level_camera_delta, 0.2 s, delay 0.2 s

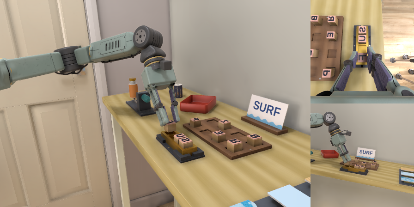R 24 231 645, 19 85 -49, -93 0 -37, 25. Camera 303, -2 28 96, 100 7 0

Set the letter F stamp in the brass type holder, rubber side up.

R500517500500500500490
